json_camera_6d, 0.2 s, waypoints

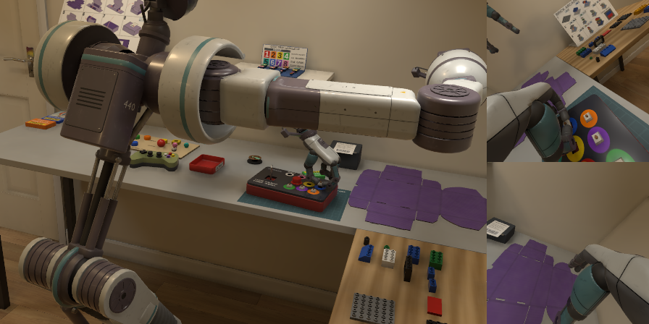R 607 -91 1545, -5 93 36, 61 -26 75, 119, tips 21 -14 152, 30 130 154, 6 130 155. L 260 78 1702, -5 93 38, -89 -21 41, 1, tips 25 -42 133, 28 -71 135, 9 -56 79. Base. Camera 729, 5 -93 -36
{"right": {"position": [0.607, -0.091, 1.545], "rotation": [-0.788, -0.262, 0.556, 0.613, -0.258, 0.747], "gripper": 0.119, "thumb": [0.021, -0.014, 0.152], "index": [0.030, 0.130, 0.154], "middle": [0.006, 0.130, 0.155]}, "left": {"position": [0.260, 0.078, 1.702], "rotation": [-0.462, 0.314, -0.829, -0.886, -0.212, 0.413], "gripper": 0.001, "thumb": [0.025, -0.042, 0.133], "index": [0.028, -0.071, 0.135], "middle": [0.009, -0.056, 0.079]}, "base": [0.000, 0.000, 0.000]}

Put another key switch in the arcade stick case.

{"right": {"position": [0.607, -0.091, 1.545], "rotation": [-0.788, -0.262, 0.556, 0.613, -0.258, 0.747], "gripper": 0.119, "thumb": [0.021, -0.014, 0.152], "index": [0.030, 0.130, 0.154], "middle": [0.006, 0.130, 0.155]}, "left": {"position": [0.261, 0.082, 1.704], "rotation": [-0.464, 0.306, -0.831, -0.884, -0.212, 0.416], "gripper": 0.000, "thumb": [0.027, -0.051, 0.129], "index": [0.029, -0.062, 0.131], "middle": [0.009, -0.056, 0.078]}, "base": [0.000, 0.000, 0.000]}
